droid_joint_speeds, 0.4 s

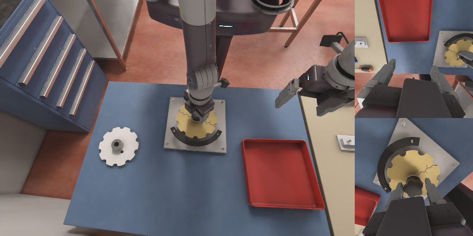R joints -34 43 28 88 0 21 72, 391 38 952, 0 0 -100, -60 -80 0, 58. L joints 20 13 26 109 0 33 -20, 380 304 1105, 0 0 -100, 0 -100 0, 94. Torso joints 857. Base. Camera 649 60 1498, -37 -15 -92, -25 97 -6

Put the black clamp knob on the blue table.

[0.00, -0.02, 0.02, 0.00, 0.01, -0.01, 2.00, 0.38, 0.00, 0.00, 0.00, 0.00, 0.00, 0.00, 0.00, 0.00, 0.000, 0.000, 0.000, 0.000]
